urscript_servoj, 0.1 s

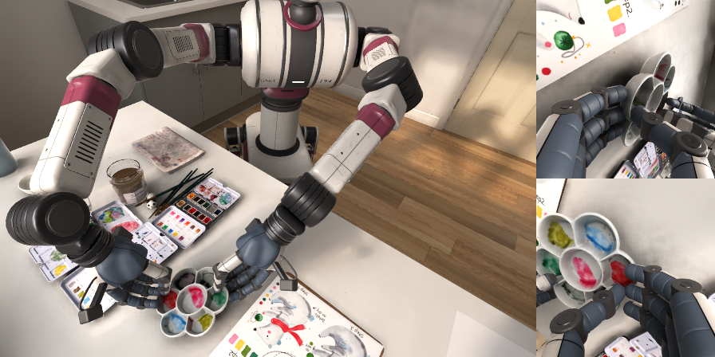R joints 142 24 12 46 4 -70 73, 787 -335 40, 1 42 -91, -3 -91 -42, 0, tips 0 -9 145, 23 8 145, 0 7 146, -23 3 146. L joints 130 -12 52 46 -28 -32 141, 789 -211 42, 24 -63 -74, 26 -69 68, 2, tips 0 14 144, 23 -8 146, 0 -6 145, -23 -8 146. Torso joints 47. Camera 1052 -182 567, -72 11 -68, 10 99 5
servoj([2.4724, 0.4221, 0.2152, 0.8116, 0.0781, -1.2233, 1.2676]) # right
rq_move(255) # right
set_thumb([0.000, -0.009, 0.145]) # right
set_index([0.023, 0.008, 0.145]) # right
set_middle([0.000, 0.007, 0.146]) # right
set_ring([-0.023, 0.003, 0.146]) # right
servoj([2.2643, -0.2089, 0.9150, 0.7997, -0.4867, -0.5505, 2.4599]) # left
rq_move(250) # left
set_thumb([0.000, 0.014, 0.144]) # left
set_index([0.023, -0.008, 0.146]) # left
set_middle([0.000, -0.006, 0.145]) # left
set_ring([-0.023, -0.008, 0.146]) # left
set_torso([0.047])

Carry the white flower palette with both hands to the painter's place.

servoj([2.5138, 0.4171, 0.2058, 0.8477, 0.0746, -1.2294, 1.2832]) # right
set_thumb([0.000, -0.003, 0.142]) # right
set_middle([0.000, 0.005, 0.145]) # right
set_ring([-0.023, 0.001, 0.145]) # right
servoj([2.3066, -0.1811, 0.9148, 0.8568, -0.4750, -0.5434, 2.4712]) # left
rq_move(255) # left
set_thumb([0.000, -0.003, 0.136]) # left
set_index([0.023, 0.000, 0.143]) # left
set_middle([0.000, 0.001, 0.143]) # left
set_ring([-0.023, 0.002, 0.142]) # left
set_torso([0.048])
